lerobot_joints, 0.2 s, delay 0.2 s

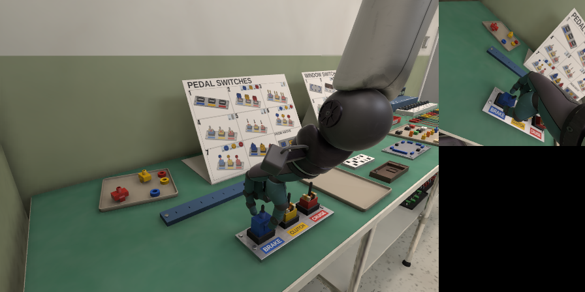R joints 49 47 20 135 6 -37 -23, 389 -150 54, 1 0 -100, 93 -38 1, 19, tips 15 23 124, 15 71 125, 7 45 65, -10 42 57, -22 41 52. Torso joints 764. Base. Camera 265 191 330, 50 -78 -36, -84 -54 0
{"j1.pos": 48.9, "j2.pos": 46.6, "j3.pos": 19.7, "j4.pos": 135.3, "j5.pos": 5.7, "j6.pos": -36.6, "j7.pos": -23.3, "grip.pos": 20, "thumb_x.pos": 14.7, "thumb_y.pos": 23.4, "thumb_z.pos": 124.4, "index_x.pos": 15.1, "index_y.pos": 71.0, "index_z.pos": 125.2, "middle_x.pos": 6.9, "middle_y.pos": 44.8, "middle_z.pos": 64.5, "ring_x.pos": -10.0, "ring_y.pos": 41.8, "ring_z.pos": 57.2, "little_x.pos": -22.0, "little_y.pos": 41.1, "little_z.pos": 51.7, "t1.pos": 764.1, "forward.pos": 0.0, "left.pos": 0.0, "turn_left.pos": 0.0}

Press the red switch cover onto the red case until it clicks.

{"j1.pos": 49.1, "j2.pos": 43.0, "j3.pos": 20.2, "j4.pos": 136.3, "j5.pos": 6.5, "j6.pos": -34.1, "j7.pos": -22.9, "grip.pos": 21, "thumb_x.pos": 14.8, "thumb_y.pos": 21.6, "thumb_z.pos": 124.3, "index_x.pos": 15.1, "index_y.pos": 71.4, "index_z.pos": 125.2, "middle_x.pos": 5.9, "middle_y.pos": 44.2, "middle_z.pos": 73.2, "ring_x.pos": -10.0, "ring_y.pos": 40.5, "ring_z.pos": 65.0, "little_x.pos": -21.6, "little_y.pos": 39.9, "little_z.pos": 57.4, "t1.pos": 764.2, "forward.pos": 0.0, "left.pos": 0.0, "turn_left.pos": 0.0}
